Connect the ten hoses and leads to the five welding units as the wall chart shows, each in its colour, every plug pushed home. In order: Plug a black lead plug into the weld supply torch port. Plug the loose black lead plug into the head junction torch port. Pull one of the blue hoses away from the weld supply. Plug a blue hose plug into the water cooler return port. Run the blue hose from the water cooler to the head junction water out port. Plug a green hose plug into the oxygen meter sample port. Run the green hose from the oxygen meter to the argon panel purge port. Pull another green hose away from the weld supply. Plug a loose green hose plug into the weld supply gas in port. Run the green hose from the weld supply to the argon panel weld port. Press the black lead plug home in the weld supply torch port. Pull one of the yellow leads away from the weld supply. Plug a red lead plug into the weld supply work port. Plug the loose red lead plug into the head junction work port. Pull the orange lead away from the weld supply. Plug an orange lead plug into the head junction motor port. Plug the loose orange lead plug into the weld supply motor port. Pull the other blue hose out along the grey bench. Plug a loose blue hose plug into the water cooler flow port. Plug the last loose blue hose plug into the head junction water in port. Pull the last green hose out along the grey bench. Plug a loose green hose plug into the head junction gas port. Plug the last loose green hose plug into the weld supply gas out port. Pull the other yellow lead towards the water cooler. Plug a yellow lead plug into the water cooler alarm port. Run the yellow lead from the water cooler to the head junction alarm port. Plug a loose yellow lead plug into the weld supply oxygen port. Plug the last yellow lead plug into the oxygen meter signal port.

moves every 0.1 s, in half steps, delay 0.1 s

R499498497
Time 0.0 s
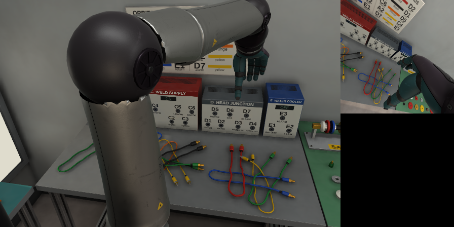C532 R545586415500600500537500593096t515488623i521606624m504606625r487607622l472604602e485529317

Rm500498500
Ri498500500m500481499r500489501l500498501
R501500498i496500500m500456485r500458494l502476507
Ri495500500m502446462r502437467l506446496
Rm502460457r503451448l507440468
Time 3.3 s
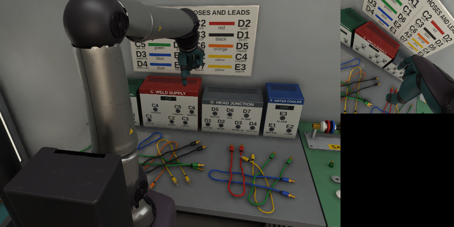C532 R510604466500600500520500598045t515504623i515586622m506544575r490540566l479539560e469529361

R501674496497542519500t501510485i501490489
R499664494496578538500t501511490i501490495
R499648494500608550500t501511496i501491499
R499634494508624553500t501512499i501488500
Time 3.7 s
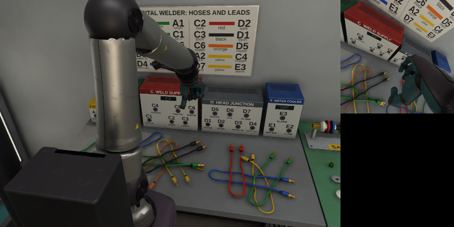C532 R509632466487599499544506590024t517519607i517572608m506544575r490540566l479539560e474530372

R500618493514626545500t501509500i501495500
R497606493519622536500i501495500
R497594493521614523500t500504500
R499582494518606512500t500498499i501494498m500500499r500500499l500500499
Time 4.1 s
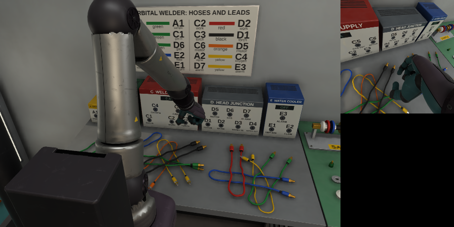C532 R508652466469592522588519544009t518530607i518564608m506544575r490540566l479539560e471534387

R501574496518600502500i500499500m500500499
R499570497515596495500t500501499i500497499e312610604
R497570501509596489500t501510496i501492496m500500498r500500498l500500498e302644595
R497574505504596486500t500503500i500501500m500500501r500500501l500500501e312670582
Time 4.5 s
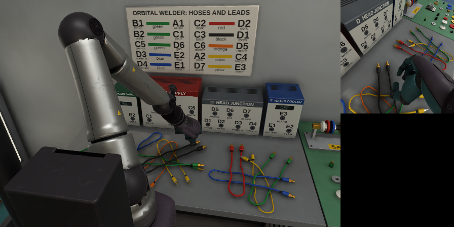C532 R508665466485589543598521492007t517530606i518560607m506544573r490540566l479539559e448545405

R497574515498600482500r500500501l500500501e336692574
R498572539489604481500
R497566563483608482500t500499501
R494554578481596485500
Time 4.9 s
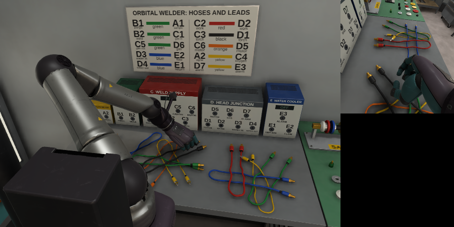C532 R509676470517590541580512441006t517532606i518562607m506544574r490540566l479539560e421573418

R493540579481576490500
R495524559487548494500
R498512532492526497500
hold
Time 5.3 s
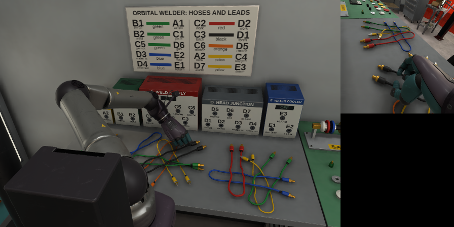C532 R509683481535591522551501414006t518532606i518562607m506544574r490540566l479539560e422598431

hold
R502500501
hold
hold
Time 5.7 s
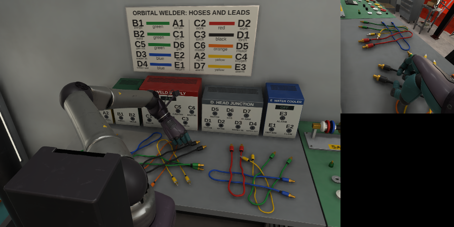C532 R509683482536591520548500413006t518532606i518562607m506544574r490540566l479539560e424600433

hold
hold
R502498497
R503496495
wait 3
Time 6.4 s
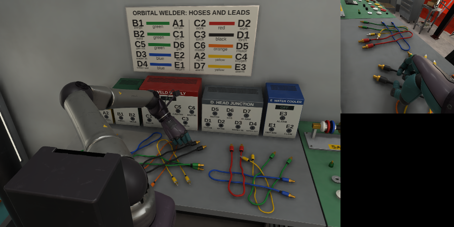C532 R509683482536591520549500413006t518532606i518562607m506544574r490540566l479539560e424600433

R509510504500508500500t500499500
R518524509500518500500
R526538515500524500500
R526548515502526501500
R519548510502520501500
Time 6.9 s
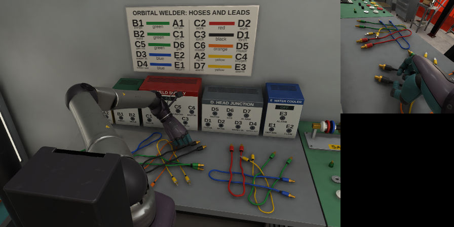C532 R511686483537591517542500409006t518531606i518562607m506544574r490540566l479539560e428604435

R512544503
R507530500
hold
hold
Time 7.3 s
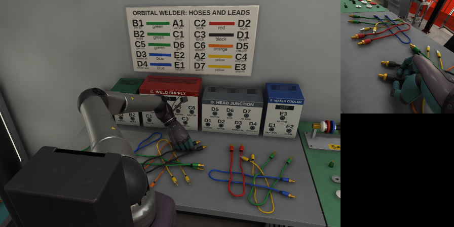C532 R513693485539591514534500406006t518531606i518562607m506544574r490540566l479539560e434609439

hold
R501500498
hold
hold
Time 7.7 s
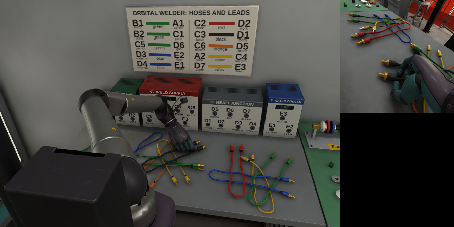C532 R513694485538591514534500406006t518531606i518562607m506544574r490540566l479539560e434610439

Rt500505500i500496500
hold
Rt500499500i500495500
Rt500497500i500495500
